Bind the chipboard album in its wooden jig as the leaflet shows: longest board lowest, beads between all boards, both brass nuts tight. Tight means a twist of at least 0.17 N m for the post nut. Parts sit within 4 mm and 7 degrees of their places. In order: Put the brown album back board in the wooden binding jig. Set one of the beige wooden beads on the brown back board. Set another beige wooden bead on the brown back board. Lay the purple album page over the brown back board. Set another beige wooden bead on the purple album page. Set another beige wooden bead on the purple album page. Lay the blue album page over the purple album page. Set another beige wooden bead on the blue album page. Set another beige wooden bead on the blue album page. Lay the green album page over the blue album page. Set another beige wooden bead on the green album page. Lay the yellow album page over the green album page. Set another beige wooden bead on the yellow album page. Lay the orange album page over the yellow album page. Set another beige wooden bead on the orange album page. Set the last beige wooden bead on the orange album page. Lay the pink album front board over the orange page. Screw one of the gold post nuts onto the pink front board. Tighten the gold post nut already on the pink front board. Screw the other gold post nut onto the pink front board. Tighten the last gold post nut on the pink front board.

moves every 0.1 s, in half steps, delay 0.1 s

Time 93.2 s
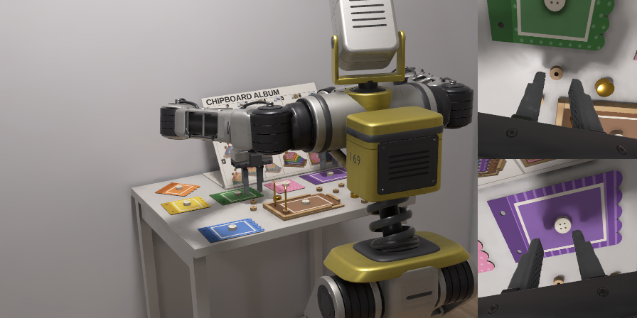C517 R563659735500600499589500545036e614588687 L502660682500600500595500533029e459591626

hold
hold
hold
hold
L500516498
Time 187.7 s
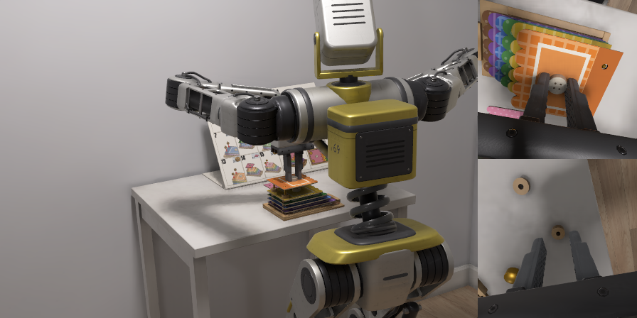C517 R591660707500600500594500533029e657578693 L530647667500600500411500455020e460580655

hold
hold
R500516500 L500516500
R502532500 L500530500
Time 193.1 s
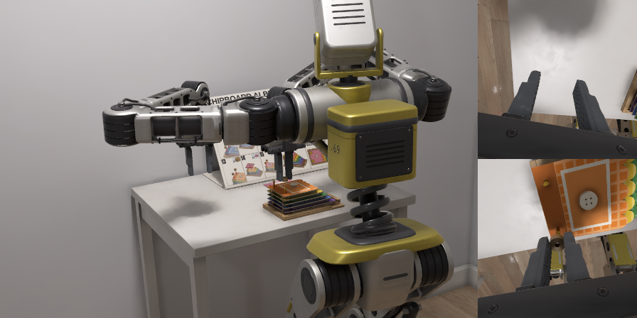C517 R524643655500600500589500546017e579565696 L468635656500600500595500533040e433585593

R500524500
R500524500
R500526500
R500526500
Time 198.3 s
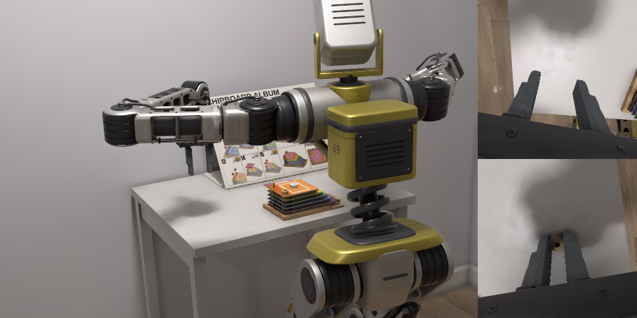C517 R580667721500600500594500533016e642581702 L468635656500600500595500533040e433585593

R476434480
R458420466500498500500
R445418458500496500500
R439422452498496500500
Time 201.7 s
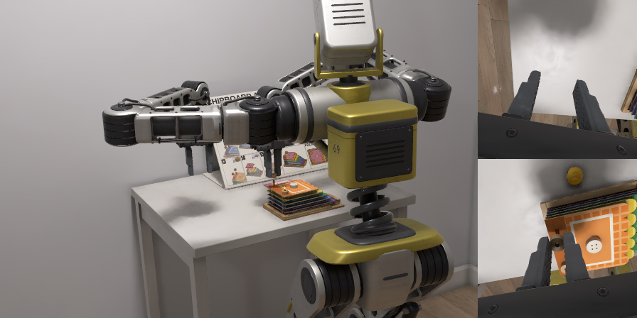C517 R517644669500600500589500545016e579567697 L468635656500600500595500533040e433585593

R500524500
R500526500
R500526500
R500516500
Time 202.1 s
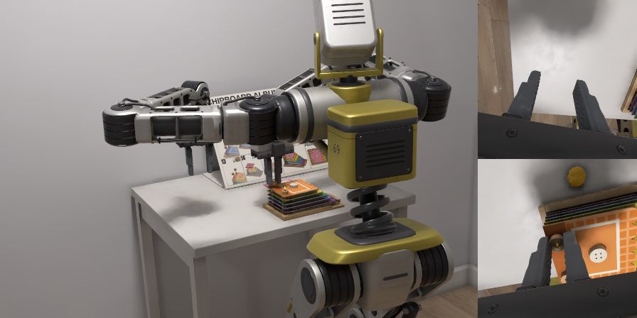C517 R517650669500600500589500545016e578570697 L468635656500600500595500533040e433585593

hold
hold
R500498500500498500520
hold
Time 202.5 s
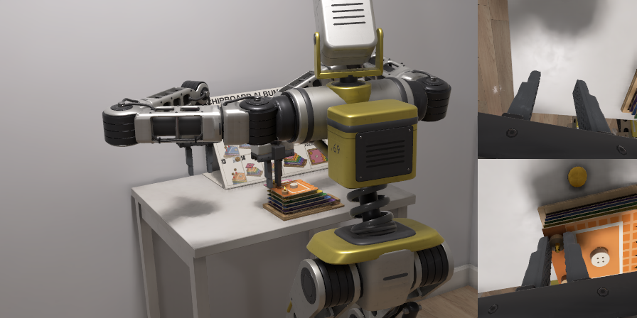C517 R517651669500600500589500545016e578571697 L468635656500600500595500533040e433585593

R500500500
hold
R500498500
R500484500
R500470502
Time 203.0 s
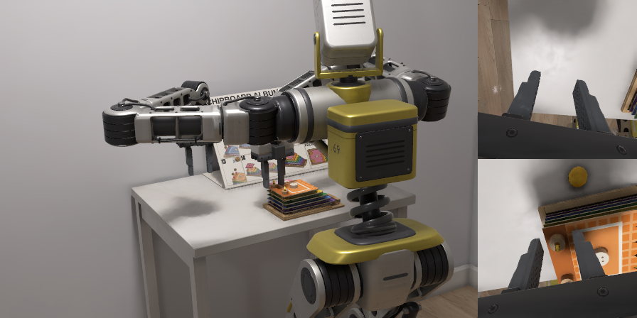C517 R517651669500600500589500546036e578571697 L468635656500600500595500533040e433585593

R504468516
R508474533
R512498559
R516520579
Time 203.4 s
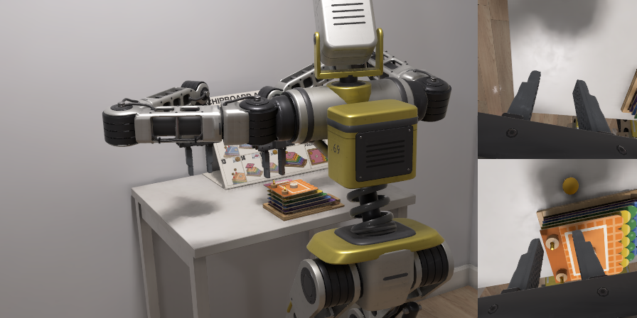C517 R518645674500600500589500546036e581568698 L468635656500600500595500533040e433585593

R520532590e534520518
R518534593
R518534593
R520534592
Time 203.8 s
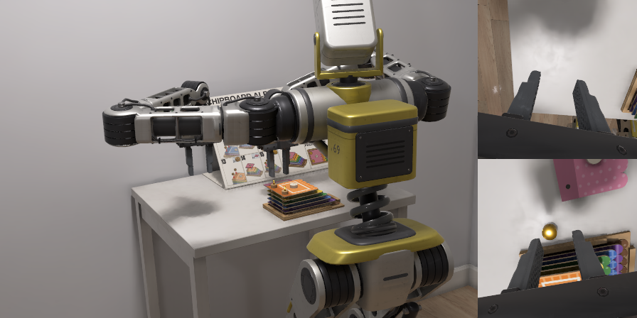C517 R522651694500600499589500546036e589573703 L468635656500600500595500533040e433585593

R520532590
R519530584
R515524565
R509516543
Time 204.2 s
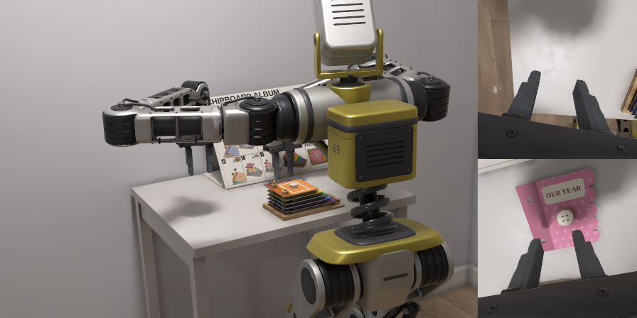C517 R526658713500600499589500546036e593580705 L468635656500600500595500533040e433585593

R504506522
hold
hold
hold
hold
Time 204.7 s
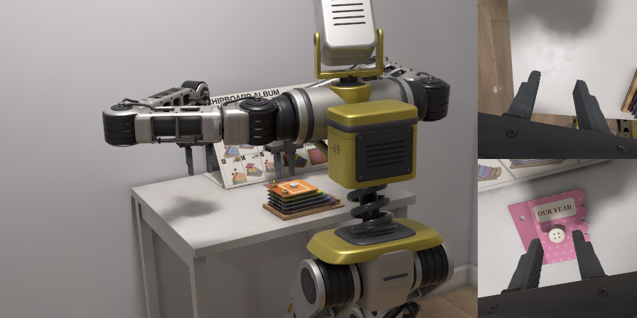C517 R527660717500600500589500546036e594582705 L468635656500600500595500533040e433585593

hold
R498500500
R498500498
hold
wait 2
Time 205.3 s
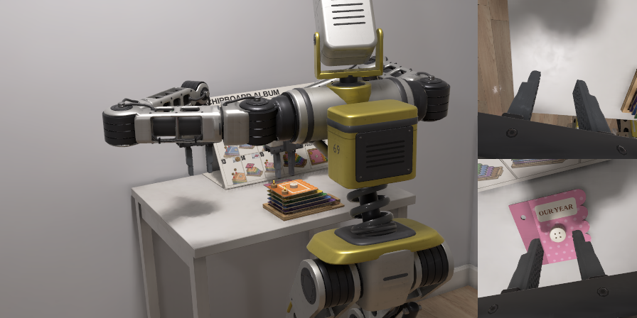C517 R527660717500600500589500546036e594582705 L468635656500600500595500533040e433585593

R500516498
R502532496
R502536496
R500528498
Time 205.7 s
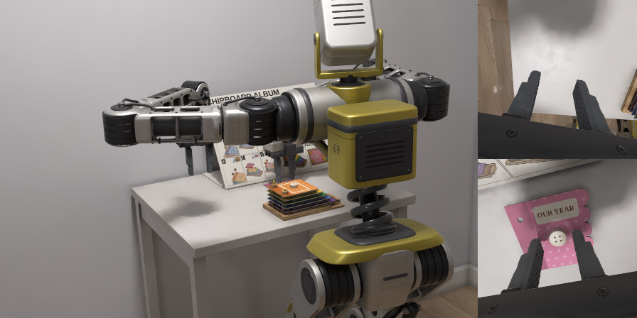C517 R527664716500600500589500546036e593584705 L468635656500600500595500533040e433585593

R500518498
R500506500
hold
R500498500500500502464
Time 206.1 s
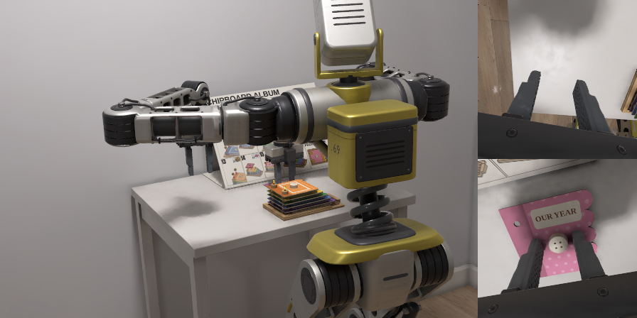C517 R527667716500600500589500546036e593586705 L468635656500600500595500533040e433585593

hold
R500500500
hold
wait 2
R500482500
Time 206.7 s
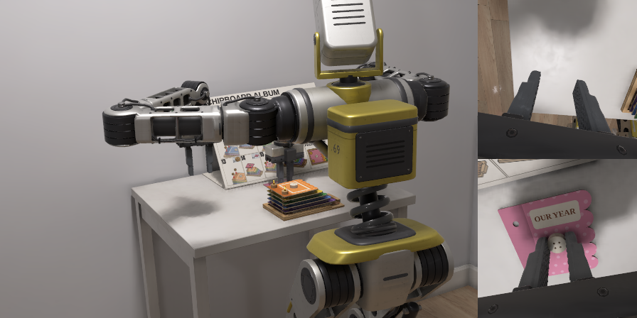C517 R527667716499600500589501546020e593586705 L468635656500600500595500533040e433585593

R500462498
R504436485e508452499
R509420467e518440498
R512418446
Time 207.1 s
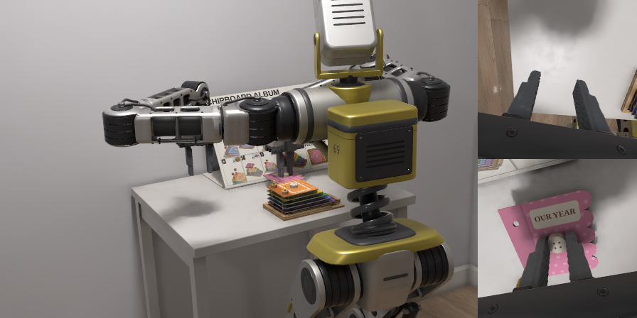C517 R527657714499600500589501546020e595580705 L468635656500600500595500533040e433585593

R517430430500500498500
R519450417
R522470405
R524488401498502500500
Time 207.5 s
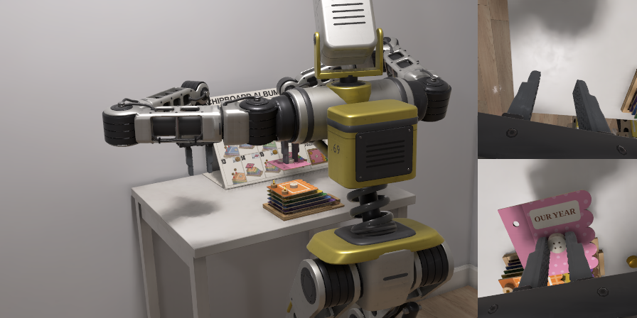C517 R531643698500600501589500546020e600569704 L468635656500600500595500533040e433585593

R523496399e497476492
R521500399e485476490
R520502405
R516502428
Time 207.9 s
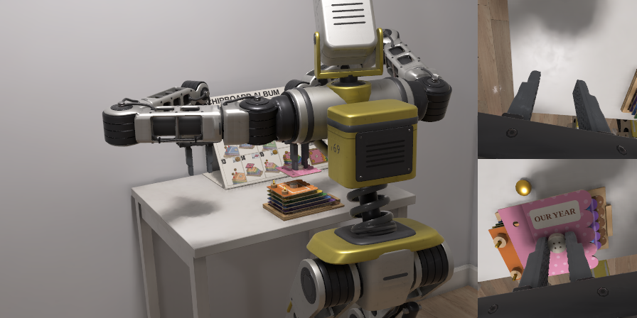C517 R536642675500600500589500545020e599563703 L468635656500600500595500533040e433585593

R511500453
R506500477
R501500494
hold
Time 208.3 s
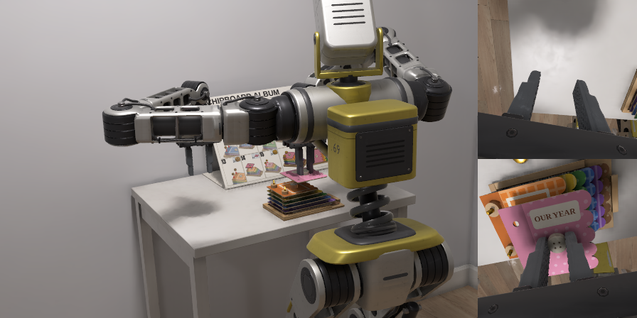C517 R539642667500600500589500545020e596561701 L468635656500600500595500533040e433585593

R500500500
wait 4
R490502499
R480504498
R468506499
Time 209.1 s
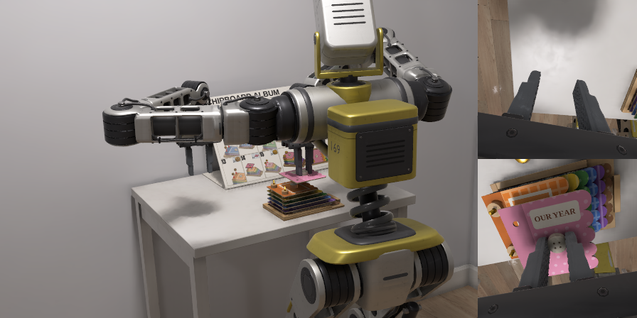C517 R537643666500600500589500545020e596562701 L468635656500600500595500533040e433585593

R462506500
R466506500
R476506499
R488508499
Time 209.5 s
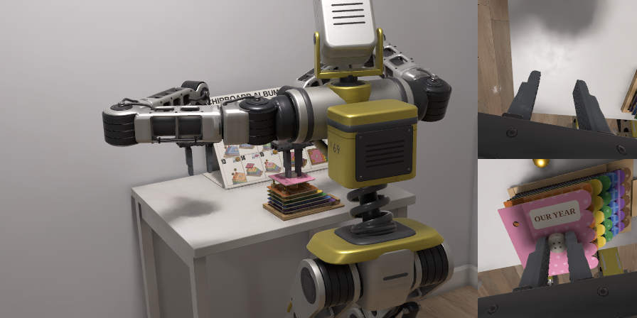C517 R530644666500600500589500545020e589564700 L468635656500600500595500533040e433585593

R496510500
R500512502
R500514500
R500510500
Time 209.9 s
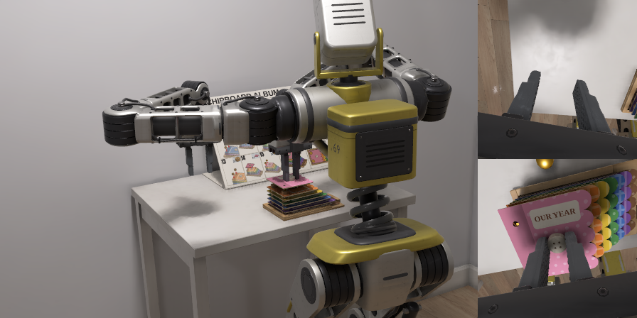C517 R529646666499600500589501545021e587565700 L468635656500600500595500533040e433585593

R500506500
hold
hold
R500506500
R500510500
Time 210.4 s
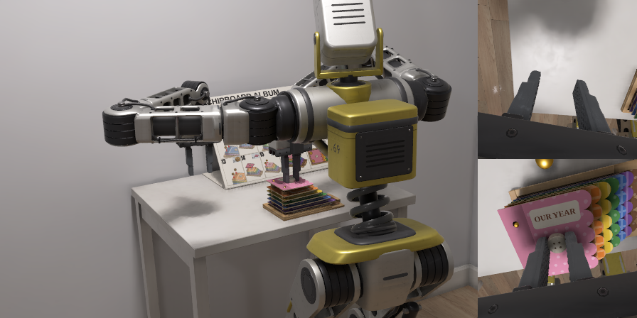C517 R529647666500600500589500545020e587566700 L468635656500600500595500533040e433585593

hold
R500502500
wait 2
R500500500500500500517
hold
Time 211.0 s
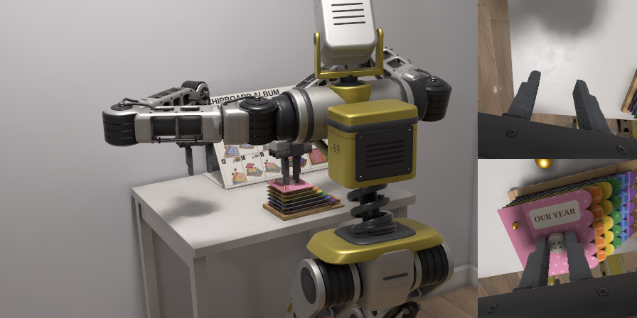C517 R529649666500600500589500545020e587567700 L468635656500600500595500533040e433585593

hold
hold
R500492502500502500500
R498474504500504500500
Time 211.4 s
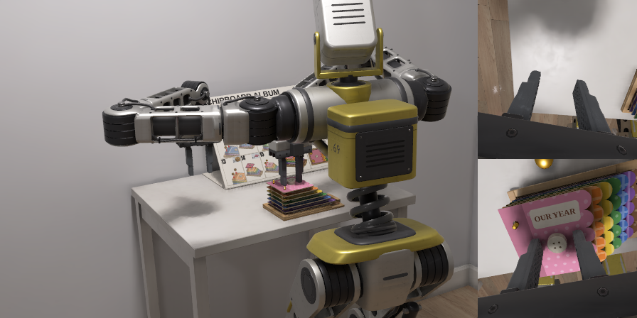C517 R529649666500600500589500545037e587567700 L468635656500600500595500533040e433585593

R486468524500516500500e506480495
R471474553500536500500
R461488572500550498500
R456504581500556500500
